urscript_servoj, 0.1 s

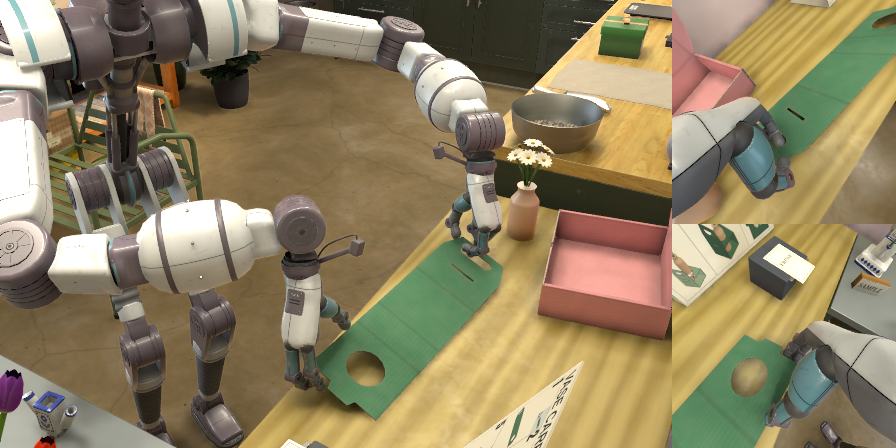R joints 86 21 -74 93 -130 98 -48, 733 53 63, -5 45 -89, 41 -80 -43, 101, tips 22 -2 153, 30 119 154, 6 119 155. L joints 49 74 -35 101 76 -66 21, 606 491 52, -36 -14 -92, -93 5 35, 9, tips 24 -36 134, 26 -76 135, 9 -55 79. Torso joints 473. Base. Camera 1530 -465 918, -70 48 -53, 57 82 -2
servoj([1.5028, 0.3701, -1.2842, 1.6250, -2.2620, 1.7128, -0.8307]) # right
rq_move(40) # right
set_thumb([0.022, -0.002, 0.153]) # right
set_index([0.030, 0.119, 0.154]) # right
set_middle([0.006, 0.119, 0.155]) # right
servoj([0.8470, 1.2918, -0.6104, 1.7637, 1.3292, -1.1502, 0.3650]) # left
rq_move(235) # left
set_thumb([0.024, -0.036, 0.134]) # left
set_index([0.026, -0.076, 0.135]) # left
set_middle([0.009, -0.055, 0.079]) # left
set_torso([0.473])
set_base([0.000, 0.000, 0.0000])

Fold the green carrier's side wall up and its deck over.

servoj([1.4947, 0.3548, -1.2943, 1.6183, -2.2732, 1.7070, -0.8165]) # right
set_thumb([0.022, -0.003, 0.153]) # right
set_index([0.030, 0.118, 0.155]) # right
rq_move(255) # left
set_thumb([0.026, -0.051, 0.127]) # left
set_index([0.029, -0.062, 0.128]) # left
set_base([0.000, 0.000, 0.0001])
